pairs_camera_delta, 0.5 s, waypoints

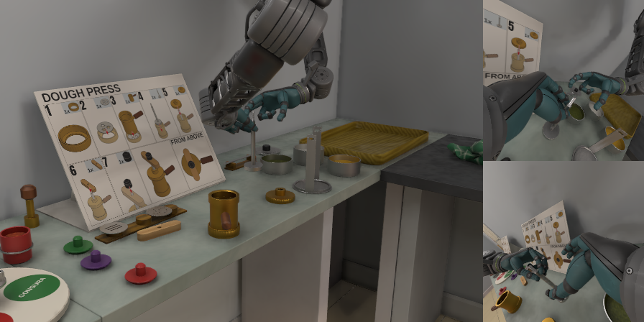R 60 -122 1413, -35 65 -67, -92 -11 38, 80, tips 15 -1 124, 24 94 125, 7 94 125, -10 40 66. L 24 -88 1339, 69 35 63, 59 23 -77, 4, tips 14 -36 124, 24 -55 126, 6 -55 125, -10 -40 59. Base. Camera 1215, 1 -96 -28

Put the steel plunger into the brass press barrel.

R: position x=+0 y=+0 z=-1 rotation rx=+0.1 ry=-0.2 rz=-0.1 grip=+1 thumb thumb_x=+0 thumb_y=+0 thumb_z=+0 index index_x=+0 index_y=+0 index_z=+0 middle middle_x=+0 middle_y=+1 middle_z=+0 ring ring_x=+0 ring_y=+0 ring_z=+0 | L: position x=-25 y=-13 z=-118 rotation rx=+0.1 ry=+0.2 rz=-0.2 grip=-4 thumb thumb_x=+5 thumb_y=-21 thumb_z=-8 index index_x=-3 index_y=+12 index_z=-5 middle middle_x=+0 middle_y=+9 middle_z=-5 ring ring_x=+0 ring_y=+0 ring_z=-1 | base forward=+0 left=+0 turn_left=+0.0
